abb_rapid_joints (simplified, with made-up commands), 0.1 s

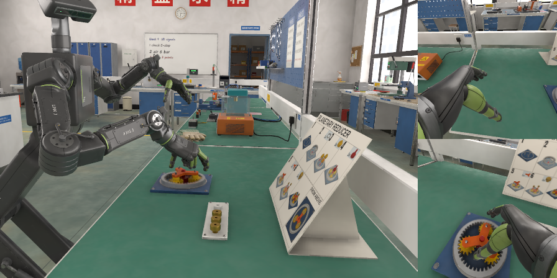R joints 24 54 -37 122 38 -60 72, 464 -178 70, 9 48 -87, 98 -18 0, 96, tips 15 -11 123, 23 105 125, 7 106 125, -10 40 66, -21 39 60. L joints 22 69 0 127 74 -73 62, 438 273 254, 12 -53 -84, -98 -22 -1, 96, tips 15 12 123, 21 -106 124, 4 -106 125, -13 -107 122, -28 -104 102. Torso joints 403. Base. Camera 399 -1332 399, 11 97 -20, 99 -11 2
T_ROB_R: MoveAbsJ [23.9,54.0,-36.5,122.3,37.6,-59.7,71.5], v10, fine, tool0;
T_ROB_R: g_MoveTo 96.0;
T_ROB_R: Set_thumb [14.8,-11.3,123.2];
T_ROB_R: Set_index [23.4,105.1,124.5];
T_ROB_R: Set_middle [6.6,105.8,125.1];
T_ROB_R: Set_ring [-9.8,40.1,66.2];
T_ROB_R: Set_little [-21.0,39.3,59.7];
T_ROB_L: MoveAbsJ [22.2,68.9,-0.1,126.9,74.1,-73.4,62.4], v10, fine, tool0;
T_ROB_L: g_MoveTo 96.0;
T_ROB_L: Set_thumb [15.0,12.0,123.1];
T_ROB_L: Set_index [21.1,-105.6,124.2];
T_ROB_L: Set_middle [4.0,-106.2,125.3];
T_ROB_L: Set_ring [-12.6,-106.9,121.5];
T_ROB_L: Set_little [-28.1,-104.4,102.2];
Set_torso [402.9];
Set_base [0.0,0.0,0.0];

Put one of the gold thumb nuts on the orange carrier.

T_ROB_R: MoveAbsJ [25.7,56.1,-35.7,121.8,40.9,-61.1,70.0], v100, fine, tool0;
T_ROB_R: g_MoveTo 80.5;
T_ROB_R: Set_thumb [14.8,3.7,124.2];
T_ROB_R: Set_index [23.4,95.1,125.5];
T_ROB_R: Set_middle [6.6,94.8,125.1];
T_ROB_R: Set_ring [-10.8,40.1,66.2];
T_ROB_R: Set_little [-21.0,38.3,59.7];
Set_base [0.0,0.1,0.0];
